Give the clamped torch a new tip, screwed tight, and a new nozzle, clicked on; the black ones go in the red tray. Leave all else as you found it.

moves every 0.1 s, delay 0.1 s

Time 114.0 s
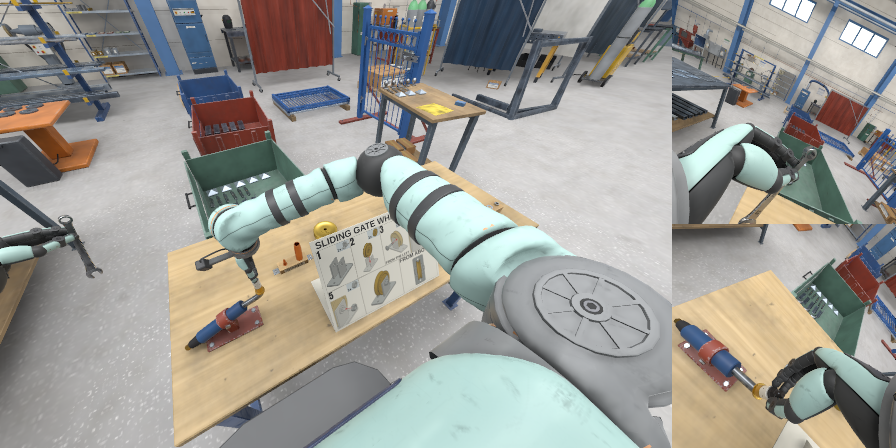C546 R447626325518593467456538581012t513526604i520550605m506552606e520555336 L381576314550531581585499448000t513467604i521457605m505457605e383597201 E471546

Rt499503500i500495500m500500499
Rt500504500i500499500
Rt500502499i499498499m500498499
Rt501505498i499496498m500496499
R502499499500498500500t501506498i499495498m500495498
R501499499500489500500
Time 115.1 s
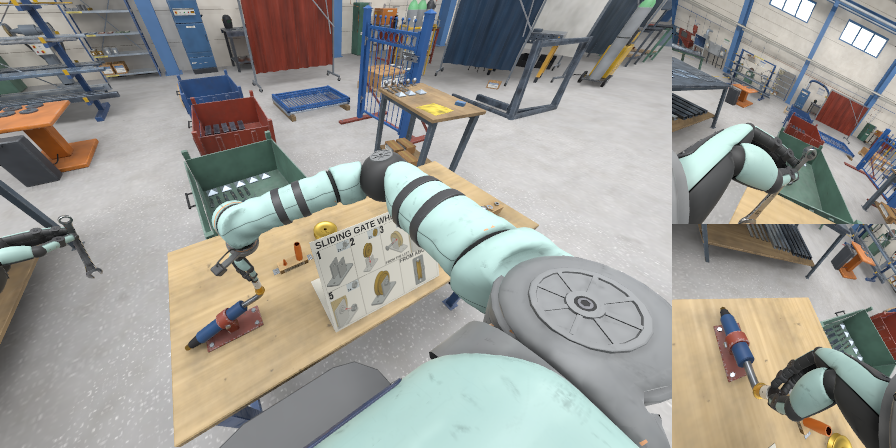C546 R447626324533593482420538546006t513531603i520549606m505549604e523559336 L381576314550531581585499448000t513467604i521457605m505457605e383597201 E471546

R501499497499446500500t500505498i499494498m500498499e501516497 Lt504470484i495513494
R502499497500446500500t500506498
R503499497500446500500t500508498i498493498
R503498497500446500500t500509497m500497499
R504499497500446500500t500507498i498494498m500498500
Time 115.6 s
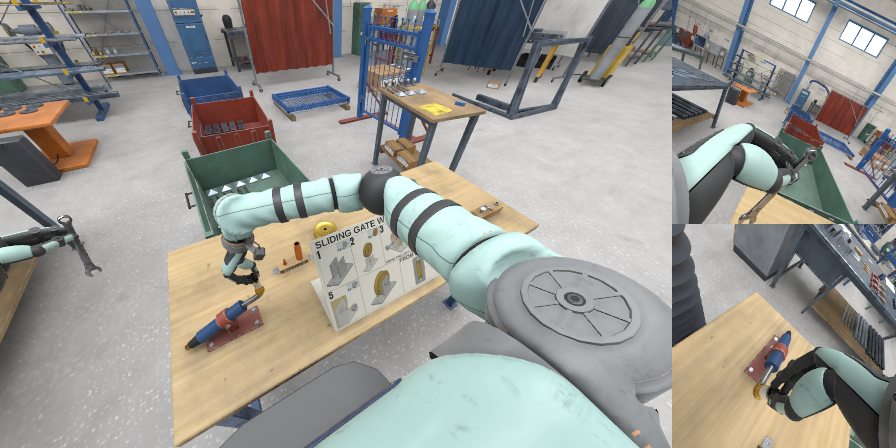C546 R447626324533593518419538455006t514531604i521548606m505549604e522566335 L381575314550531581585499448000t513467604i523458605m505457605e383596201 E471546

R504499498500446500500t500508497i499493497m500497499
R504499499500446500500m500498499
R505499499501447500500t500509497m500497499
R504498500501447500500
R504499500500446500500t500510497i499497499
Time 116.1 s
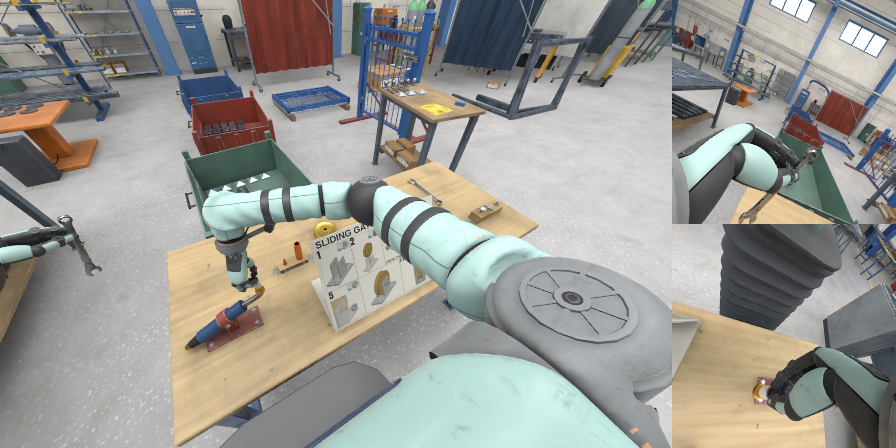C546 R447626324501593537498537407004t514530604i520546604m505548604e516570331 L381575314550531581585499448000t513467604i523458605m505457605e383597201 E471546

R504499501500446500500
R504499501500447500500 Lt505469483
R503499501501447500500
R503499502501447500500
R503499502500446500500t498509497i499496499
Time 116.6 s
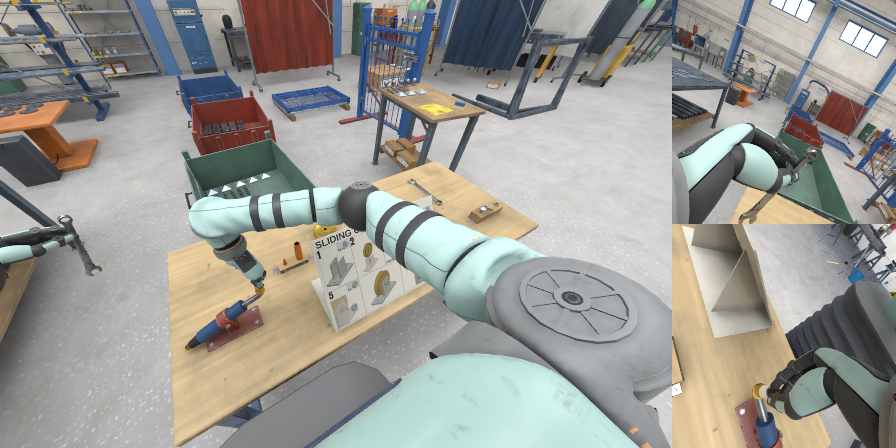C546 R447626324468593519579537451003t515531604i520546605m505548604e513571329 L381575314550531581585499448000t513467604i523458605m505457605e383597201 E471546

R502499502500446500500
R501499502500447501500e506518496
R501499502500449501500
R501499501501458501500
R501499501501470500500
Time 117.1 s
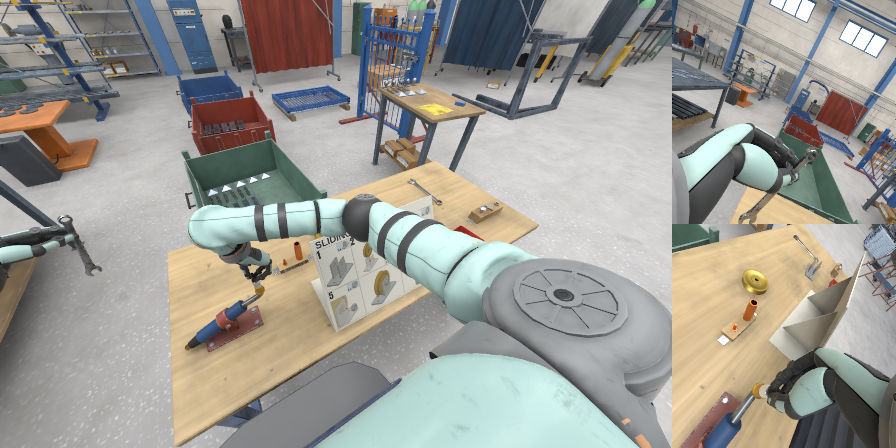C546 R447626325467593482583538542003t515531604i520546605m505548604e515578328 L381575314550531581585499448000t513467604i523458605m505457605e383597201 E471546

R501499500500484500500
hold
Rt497509497
Li493513494
Rt498507498i499497499
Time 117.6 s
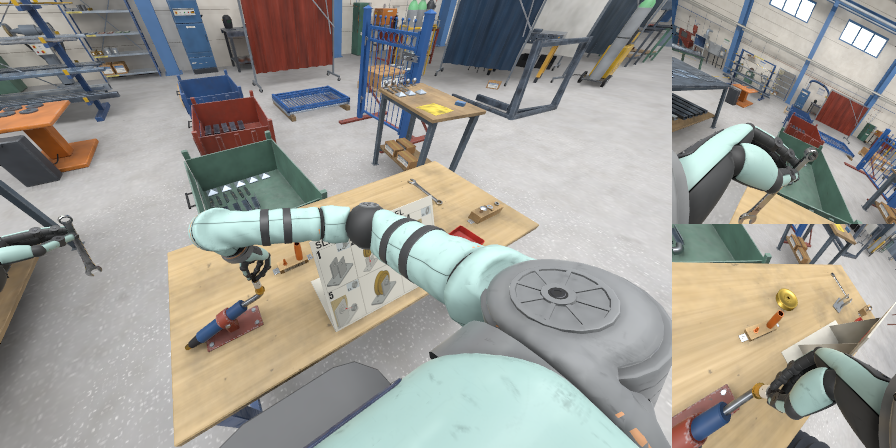C546 R447626325474593474568537564003t514531604i520546605m505548604e517581327 L381575314550531581585499448000t513467604i523458605m505457605e383597201 E471546

Rt500502499i500499500m500499500
R502499499500501501500t501500500i500501500m500501500
R502499499500502501500t500499500i500501500m500502500
R502499499500503500500t500498500i500502500m500503500
R502499499500511500500t500498500i500503500m500503500
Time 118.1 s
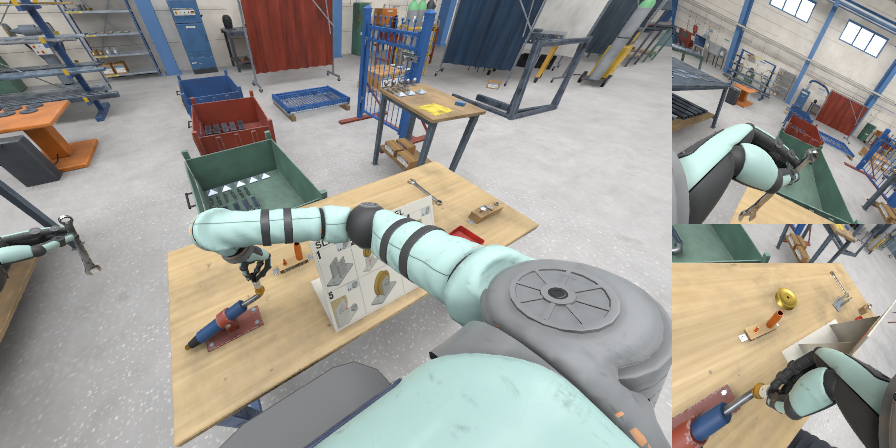C546 R447626325473593474568538563006t515530604i520547605m505549604e517581327 L381575314550531581585499448000t513467604i523458605m505457605e383597201 E471546

R502499498500522500500t499494500i500509500m500506500 Lt506469482i493513493
R503499498500536500500i500511500m500505501
R503499497501548500500t499495500i500512500m500504501e492486502
R502498497500553500500t499497500i500507501 Li496516491m498516489
R501498497500553500500i500500501
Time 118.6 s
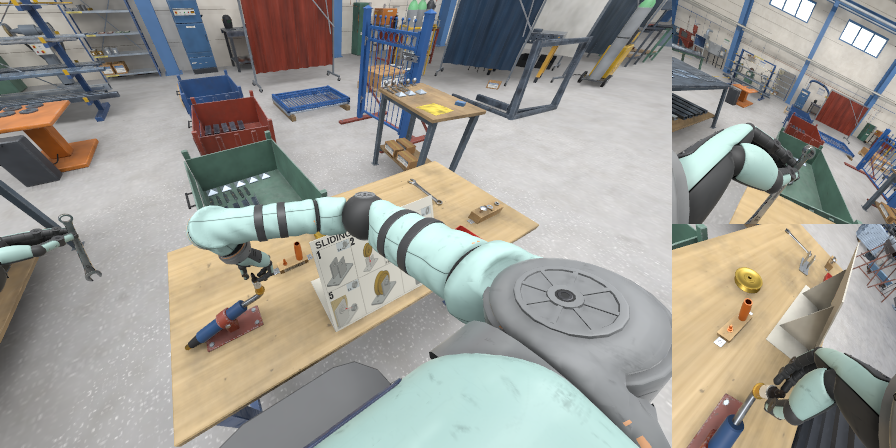C546 R447626324463593493591537518020t514524604i520557605m505555605e514575328 L381575314550531581585499448000t514467604i519456606m505458605e383597201 E471546

R501498498500553500500t499499500 Lt503471483i496518490m498515490
R501498498500554500500
R500498498500554500500
R500498498500553500500
R500499498500553500500 Lt503470483i495516492
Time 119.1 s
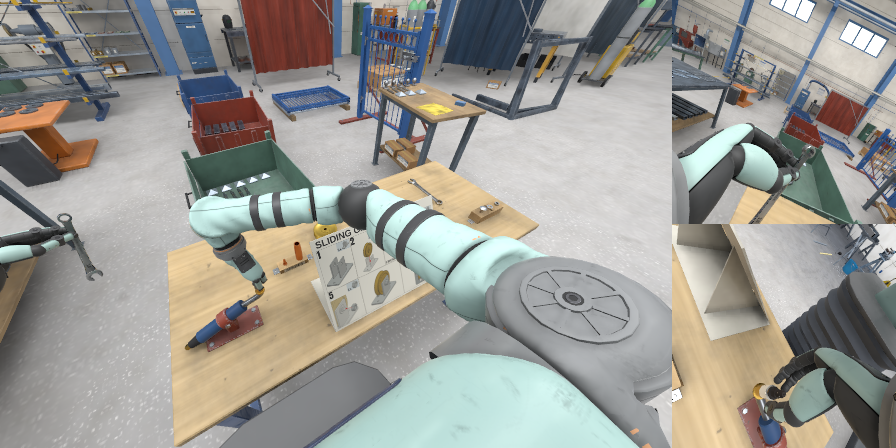C546 R447626324475593528562537431022t513522604i520557606m505556605e513570329 L381575314550531581585499448000t515467604i521456605m506459605e383596201 E471546

R499499498500553500500
R499498500500553500500e510502504
R499498500500553501500
R499499500500553501500
R500499501500553500500
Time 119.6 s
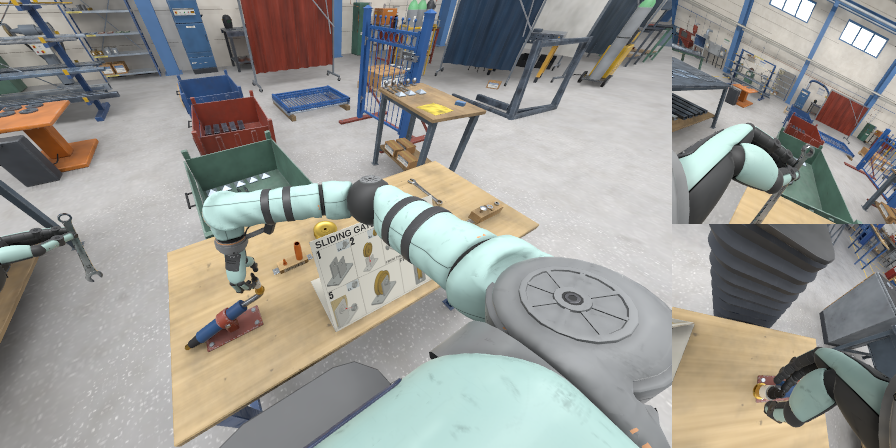C546 R447626324512593536472538412022t513522604i520557606m505556605e518569332 L381575314550531581585499448000t514467604i519456605m506459605e383596201 E471546

R500498502500553500500
R500498501500553501500
R501499501500553501500
R502499502500554500500 Lt502470483i496517491
R502498502500554500500
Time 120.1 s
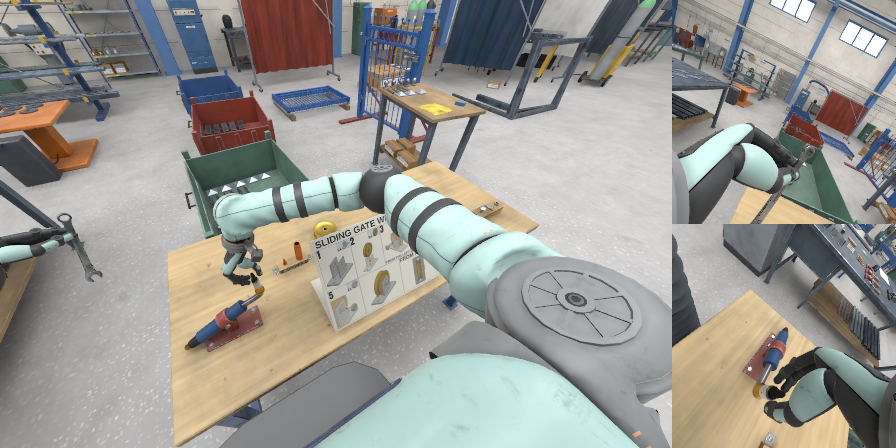C546 R447626324537593509410538478022t513522604i520557606m505556605e523565335 L381575314550531581585499448000t514467604i519456605m506459605e383596201 E471546

R502498502500554500500
R502499502500553501500
R502499502500551501500
R503498501500542500500
R503498500500531500500
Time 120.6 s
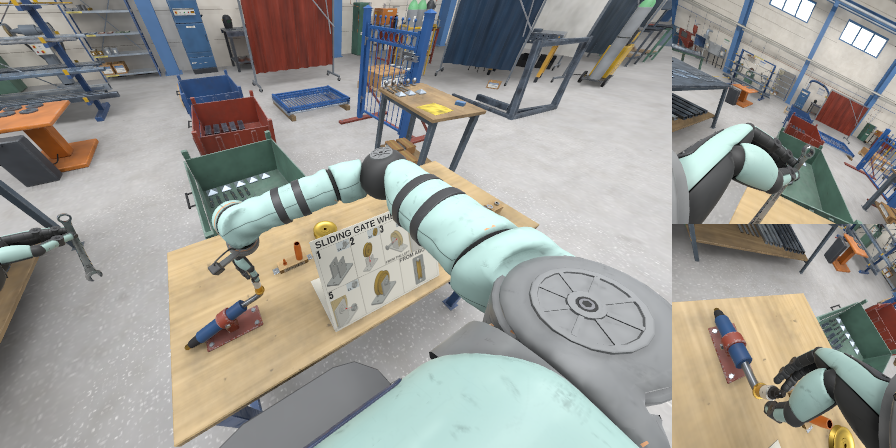C546 R447626325527593473434538565022t513522604i520557606m505556605e522557336 L381575314550531581585499448000t514467604i520456605m506458605e383596201 E471546

R502498500500517500500
R501499499500505500500
hold
R502498499
Lt501470484i496516492m498514491
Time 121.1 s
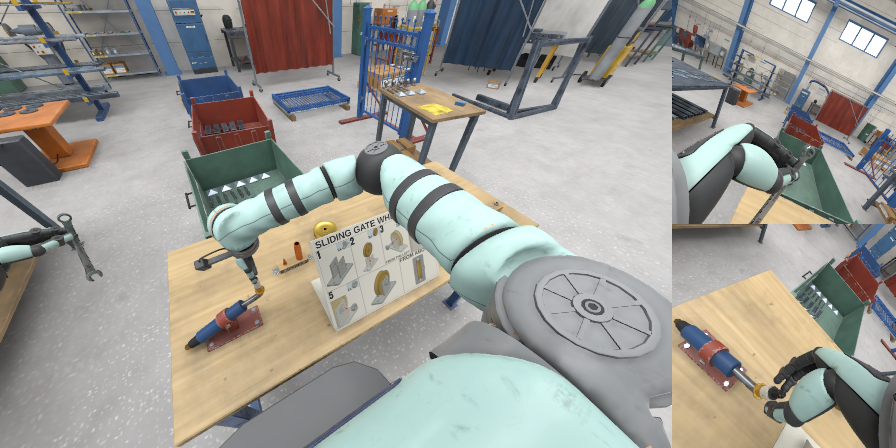C546 R447626325518593467456538582022t513522604i520557606m505556605e520555336 L381575314550531581585499448000t514467604i520456605m506458605e383596201 E471546

Rt500502500i500496499m500498500
Rt500504500i500493499m500495500
Ri500494500
Rt500504500i500496500m500495500
Rt500503500i500496500m501500500
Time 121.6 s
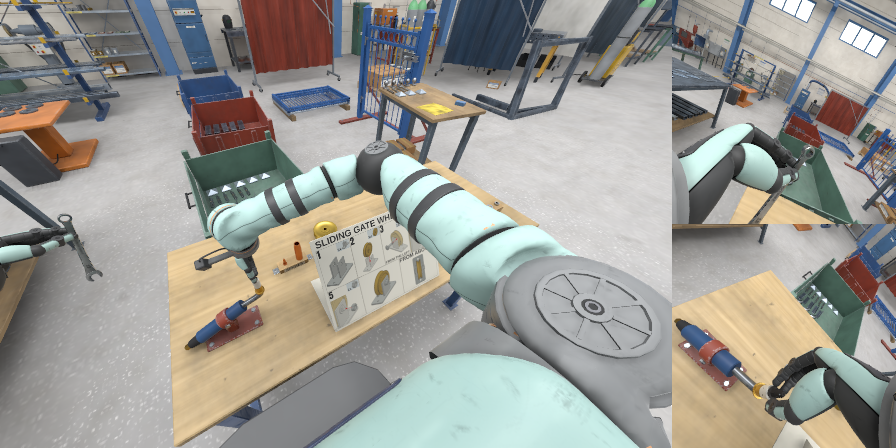C546 R447626325518593467456538582015t513525604i520552605m505553605e520554336 L381575314550531581585499448000t513467604i519456605m505458605e383596201 E471546

Rt500503500i500495500m500501500
Rt500504500i500495500
Ri499500500
Rt500501500i499499499m500499499
Rt500503499i499495499m500497499
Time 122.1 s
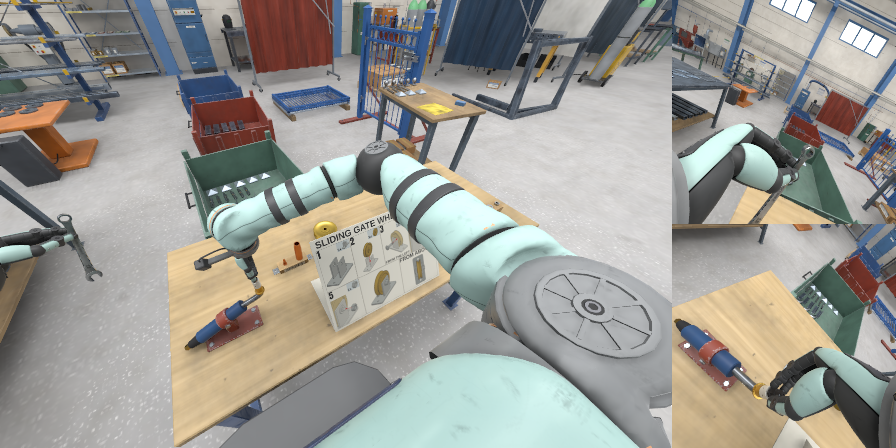C546 R447626325518593467456538582009t513529604i521548606m505553606e520554336 L381575314550531581585499448000t513467604i519456605m505458605e383596201 E471546

R502499500t500507497i499493498m500495498
hold
R502499499500498500500
R502499499500489500500
R501499498500477500500t500508498i498494498m500495498
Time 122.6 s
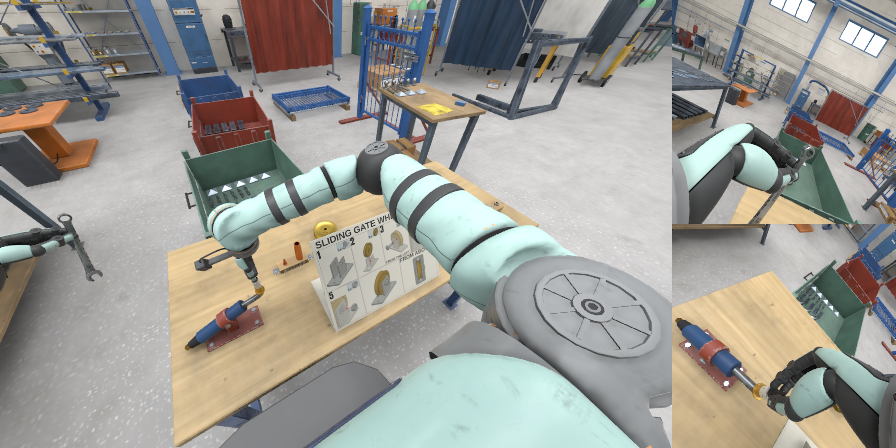C546 R447626325519593468453538580008t513530604i521547606m505552605e520555336 L381575314550531581585499448000t513467604i519456605m505458605e383596201 E471546

R501498498500462500500
R501498497499451500500t501510497i498493497m500494498
R501499497499447500500
R502499497500446501500 Lt501470484
R502499497500446501500
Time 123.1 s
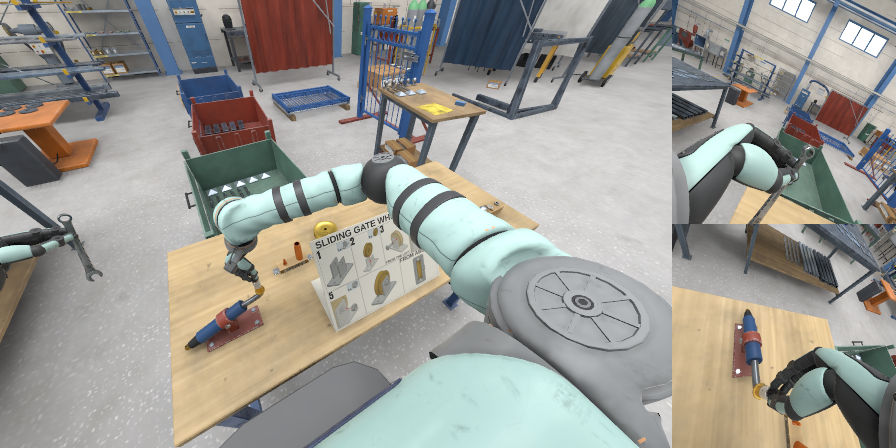C546 R447626324537592492410538519007t514530604i521548606m505552605e523560336 L381575314550531581585499448000t513467604i519456605m505458605e383596201 E471546

R503499497500447500500
R503499497500446500500
R503499498500446500500t500508498i499496499m500495498
R504499498500446500500t500509497m500494498
R504499498500447500500t500510497i499495499
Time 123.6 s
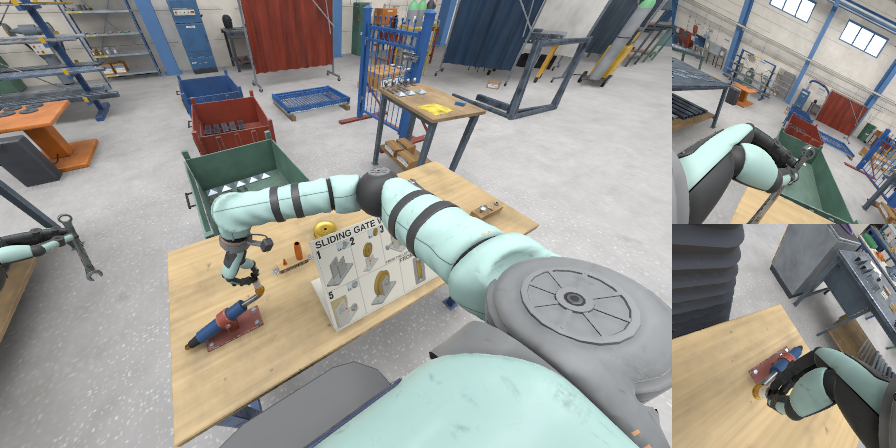C546 R447626324525593528437537432007t514530604i520546605m505552605e521567334 L381575314550531581585499448000t513467604i519456605m505458605e383596201 E471546

R504499499500446499500
R504499500500446500500
R504499500500447500500
R504499501501447500500
R504499501501446500500
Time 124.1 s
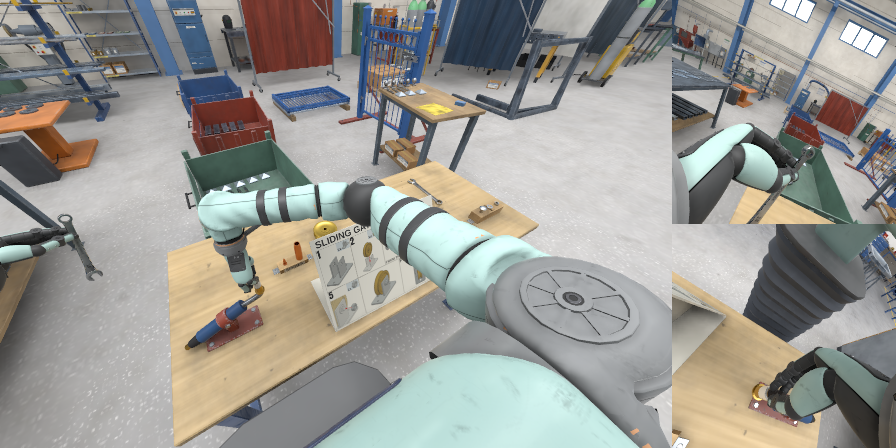C546 R447626324489593535527537411006t513530604i520546606m505552606e515569331 L381575314550531581585499448000t513467604i519456605m505458605e383596201 E471546

R503499501501446500500
R503499502500447500500
R502499502500447500500
R501499502501446500500
R501499502501446501500
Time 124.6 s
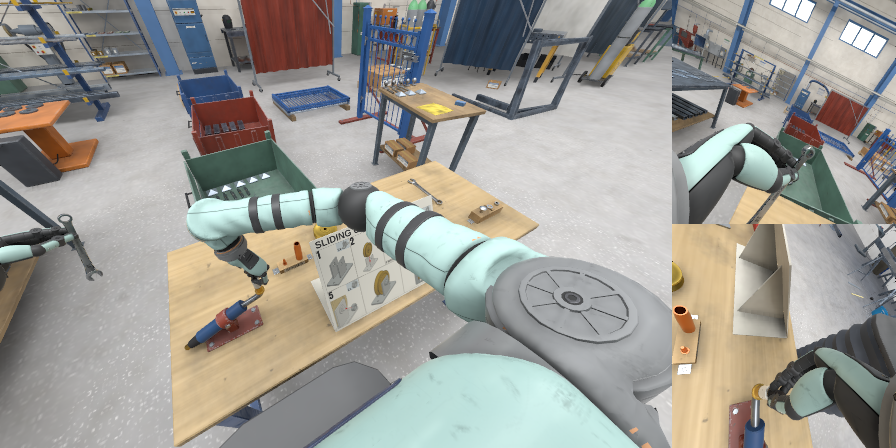C546 R447625324464593508590537477006t513530604i520546606m505552606e512571329 L381575314550531581585499448000t513467604i519456605m505458605e383596201 E471546

R501499502500447501500e506518496
R500499501500449501500
R500499501501458501500 Lt500470484
R500499500501470501500
R501499499501484500500
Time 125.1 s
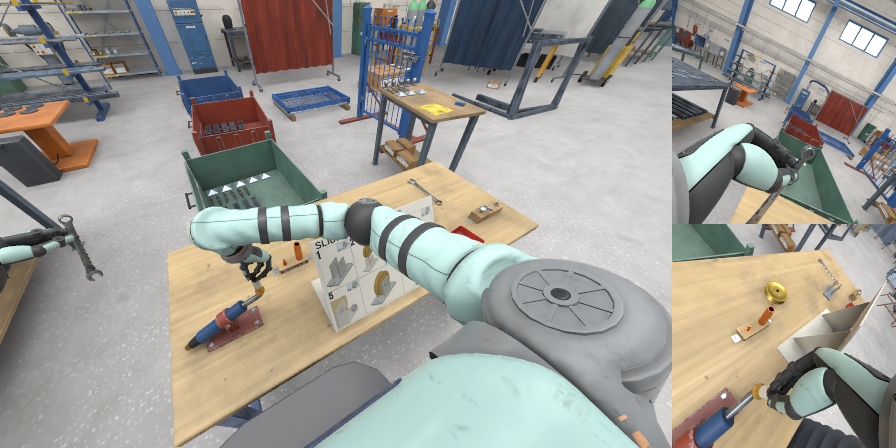C546 R447626325471593476573537557006t513530604i520546606m505552606e516579327 L381576314550531581585499448000t512467604i519456605m505458605e383597201 E471546

hold
R501499499500500501500
hold
hold
Rt500507498i499497499m500495498 Lt503470483i497514493m498517489
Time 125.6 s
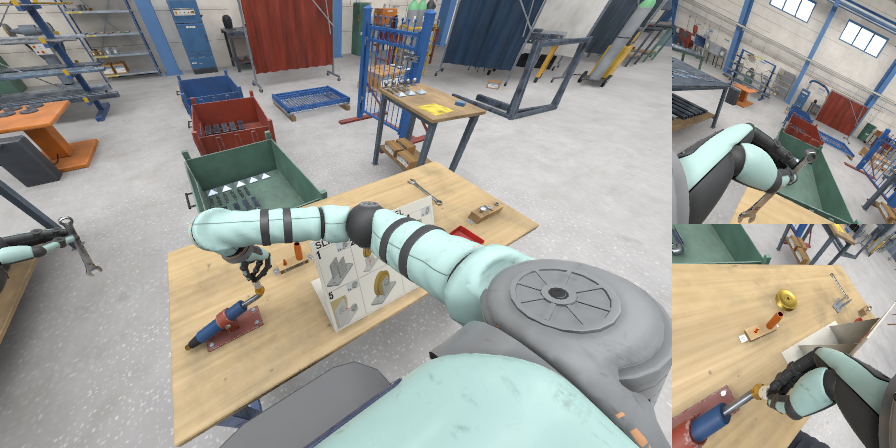C546 R447626325473593474568537564006t514530604i520546606m505552606e516581327 L381576314550531581585499448000t510467604i519457605m505457606e383597201 E471546

R501499498500501500500t500503499i500499499m500498499
R501499498500502500500t500499500i500501500m500501500
R502499499500503501500t500499500i500501500m500501500
R502499498500511501500t500498500i500502500m500502500
R502499498500522500500t500497500i500503500m500503500
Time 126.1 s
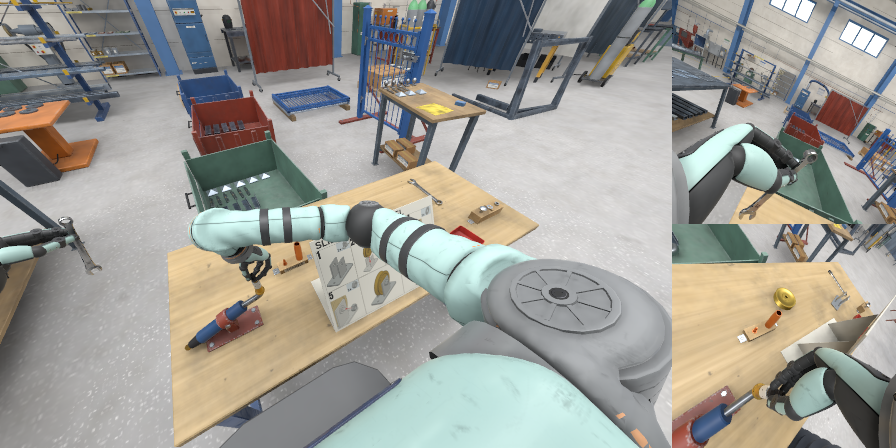C546 R447626325472593476571537560009t513529604i521547606m505553606e516581327 L381576314550531581585499448000t510467604i520458605m506457606e383597201 E471546

R503499498500536500500t500494500i500508500m500506500
R503499497500548500500i501512500m500504500e492487502
R502499497500553500500i500513500m500501500 Lt504470484i497513494
R502498497500554500500t499498500i499506500
R501498497500553500500i499500500 Li497514493
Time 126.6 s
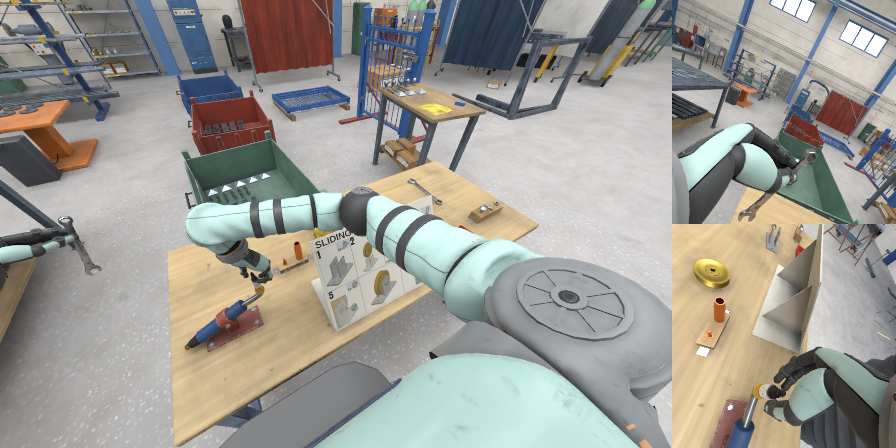C546 R447626324463593504592537490023t513523604i521559605m505558606e513573328 L381575314550531581585499448000t510467604i517457605m506457606e383596201 E471546

R501498498500553500500i499497500 Li499517491
R500498498500554500500i500498500
R500499498500553500500 Lt505470483i497512493m498518488
R500499498500553500500
R499498499500553501500
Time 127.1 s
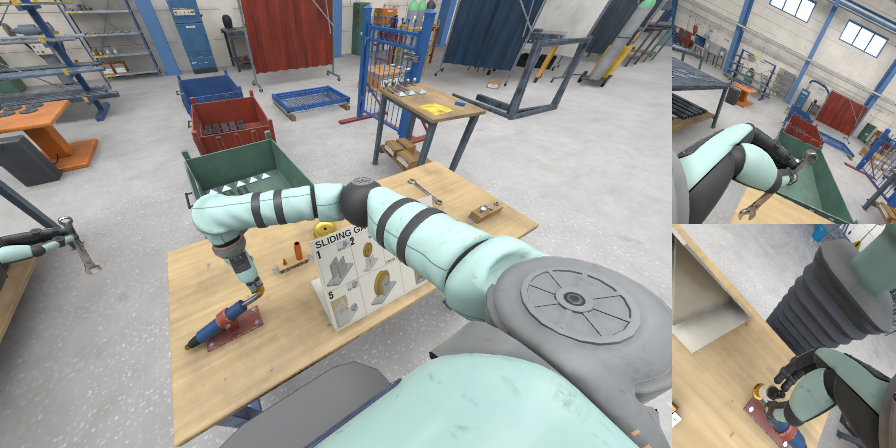C546 R447626324485593534538537415022t513522604i520557605m505557606e513569330 L381575314550531581585499448000t511467604i518457605m505457606e383596201 E471546

R499498500500553501500 Li498515492
R499499500500553500500
R500499500500553500500
R500498501500553501500 Lt504471484i496513494
R500498501500553501500e511497505
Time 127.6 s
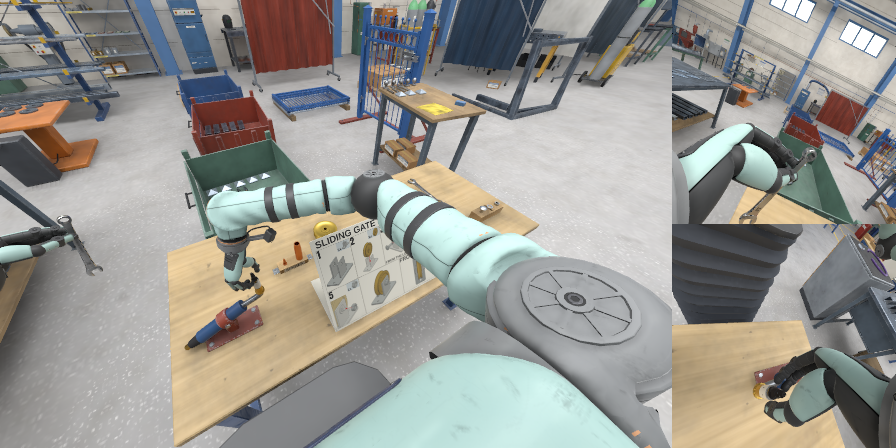C546 R447625324522592531447538424022t513522604i520557605m505557606e519567333 L381575314550531581585499448000t512466604i521457605m505457606e383596201 E471546

R500499501500553500500 Li495510496
R501499502499554500500 Lt505470483i495507497
R501499502500554501500 Li495509496
R501498502500553500500 Li496513494
R502498502500553500500
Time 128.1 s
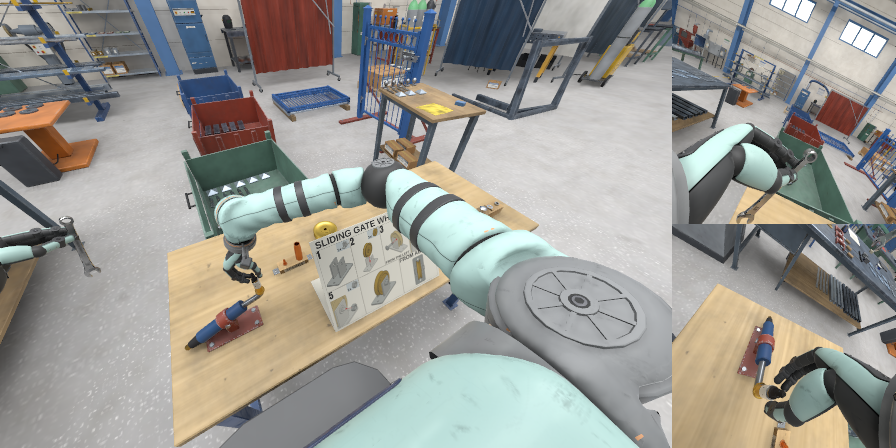C546 R447626325538593497408538507022t513522604i520557605m505557606e523563336 L381576314550531581585499448000t511466604i521457605m505457606e383597201 E471546

R503499502500554500500
R503498501500552501500 Lt506470483i494510495
R503498501500542501500
R503499501500530500500
R502498500500516500500 Lt506471484i497515492
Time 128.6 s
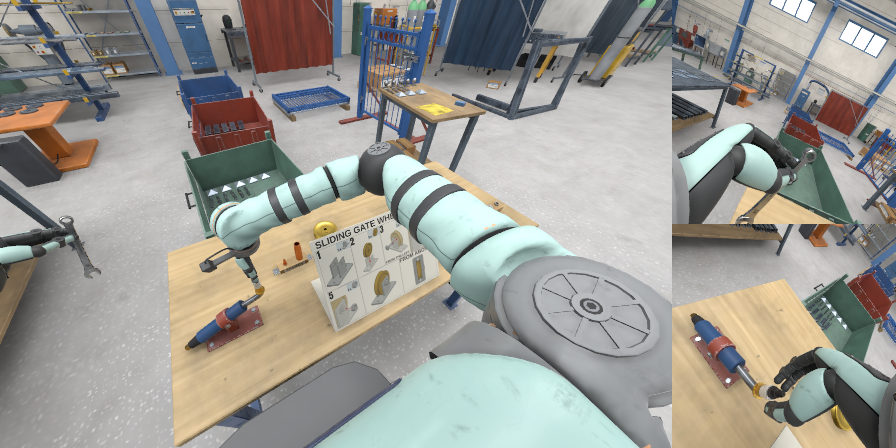C546 R447626325521593468448538577022t513522604i520557605m505557606e521555336 L381575314550531581585499448000t511466604i519456605m505457606e383597201 E471546

R501498499500505500500 Li497517491
hold
hold
Rt500502500i500498500m500496500 Li496515493
Rt500504500i500496500m500494500
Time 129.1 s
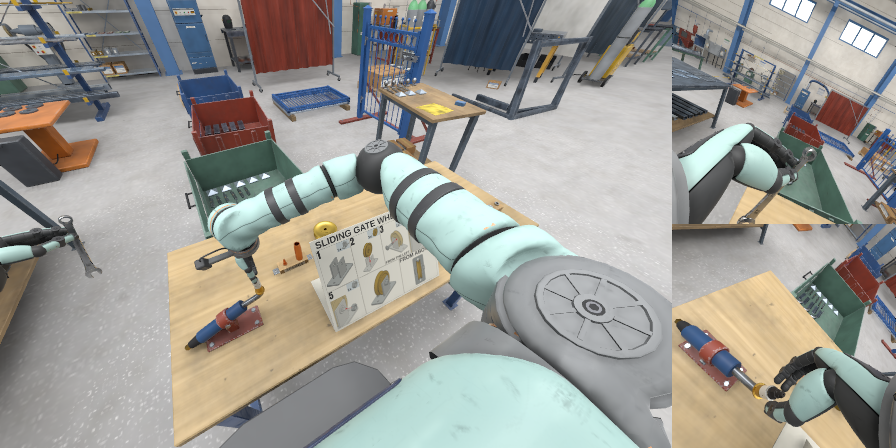C546 R447626325518593467456538581022t513522604i520557605m505557606e520554336 L381575314550531581585499448000t512466604i520457605m505457606e383597201 E471546

Rt500504500i500496500
Rt500504500i500496500m500494499
Rt500504500i500496500m500499499
Rt500504500i500496500
Rt500504500i500495500
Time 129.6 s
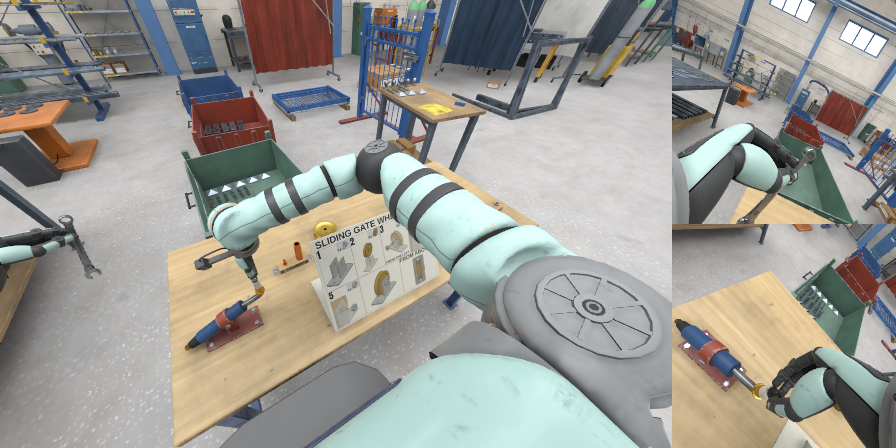C546 R447626325518593467456538581011t513528604i520551605m505552606e520554336 L381576314550531581585499448000t512466604i520456605m505457606e383597201 E471546

Rt500499500i500495500
Rt500501500i500499500
Rt500505498i499498499m500497499
Rt501509497i499497498m500496498
hold
R502499499500499500500t501507498
R501499499500489500500i499496499
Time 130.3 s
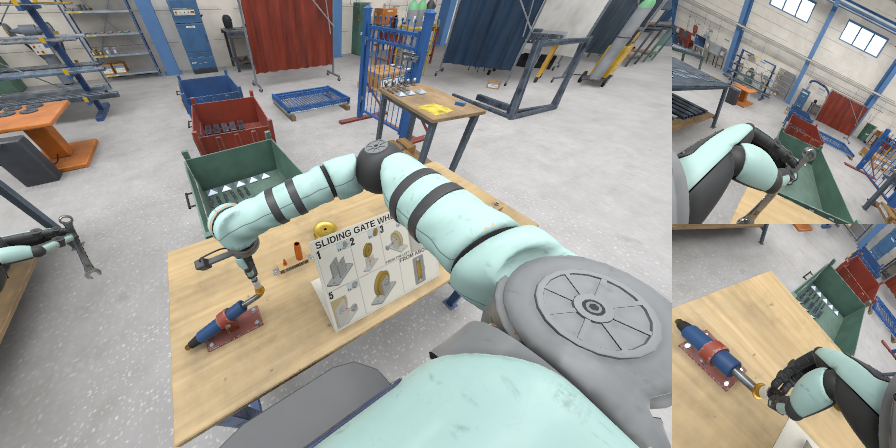C546 R447626325518593467456538581008t513530604i520549605m506553605e520554336 L381575314550531581585499448000t512466604i520456605m505457606e383597201 E471546

R500499498500476500500t501507498
R500499498500462500500
R500499498500452500500t501507498
R501499497500448500500t501508498m500498500
R501499497500446500500t500509497i499495498
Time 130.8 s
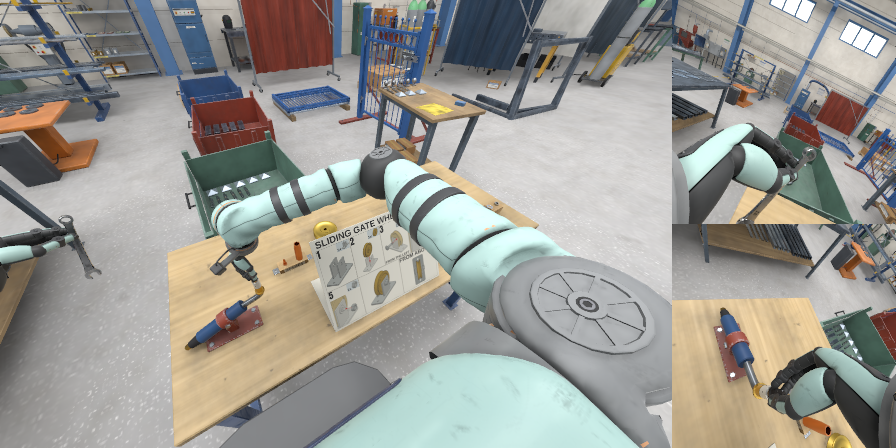C546 R447626324533593481420538546006t513531604i520549605m505550604e522558336 L381575314550531581585499448000t512466604i520456605m505457606e383597201 E471546

R501499497499446500500t500509497m500497499
R502499497499446500500t500510497
R502499497500446500500
R503499497500446500500
R503499497500446500500
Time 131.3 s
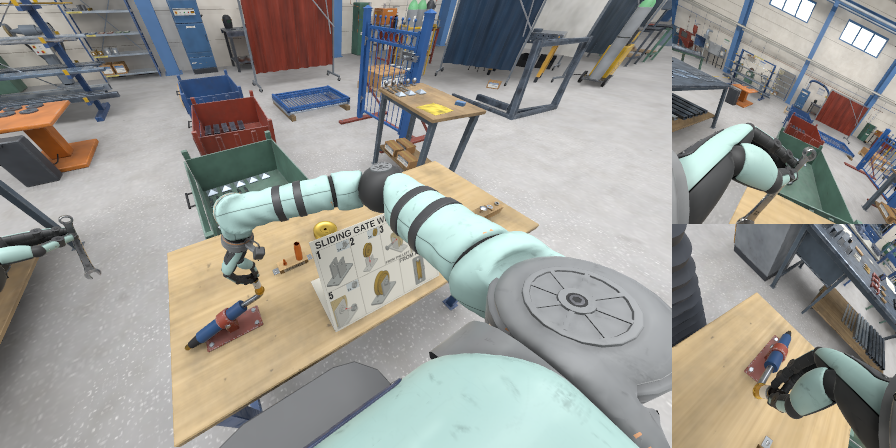C546 R447626324533593518419538455005t514531604i521549605m505549604e522565335 L381575314550531581585499448000t512466604i520456605m505457606e383597201 E471546

R504499498500446500500
R504499498500446500500
R504499498500447500500
R505499499500447500500
R505499499500446500500
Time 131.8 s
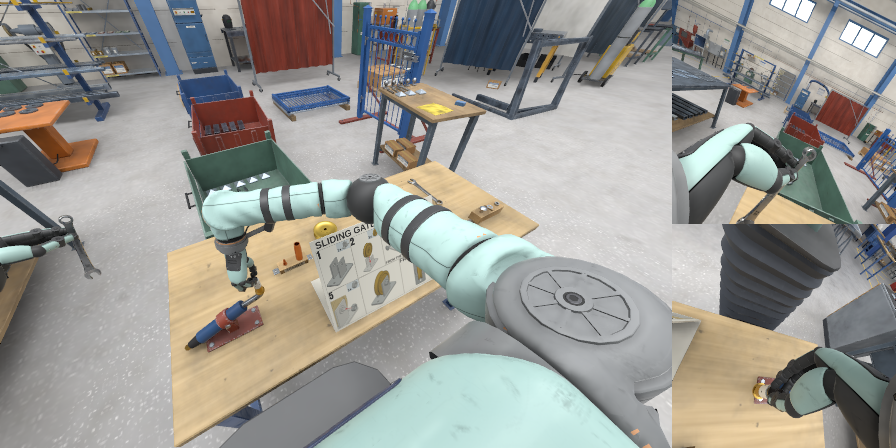C546 R447625324501593537498537407004t515532604i520547605m505549604e516569331 L381576314550531581585499448000t512466604i520456605m505457606e383597201 E471546

R504499500501446500500
R504499500501446500500
R504499501501446500500
R503499502501446500500
R503499502501446500500t498510496i499498499
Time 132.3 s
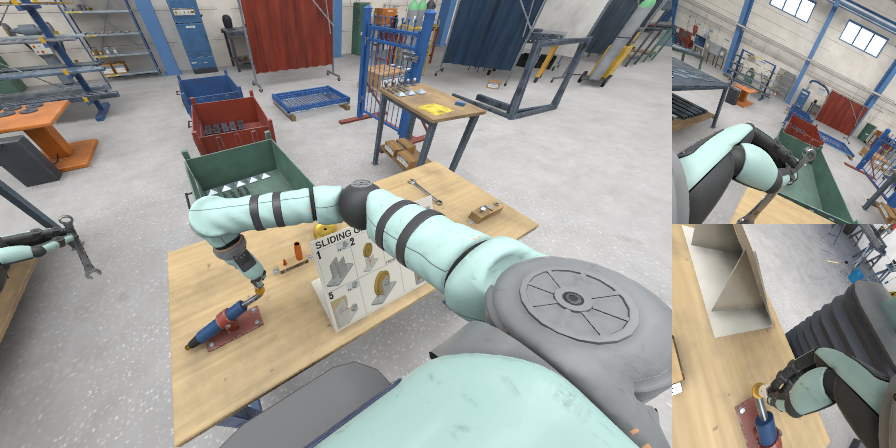C546 R447625324468593519579537451004t515532604i520547605m505549604e513570329 L381576314550531581585499448000t512466604i520456605m505457606e383597201 E471546

R503499502501446500500
R502499502501446500500e505517496
R501499502501448500500
R502499502501458500500
R502499501501470500500t497508497m500497499
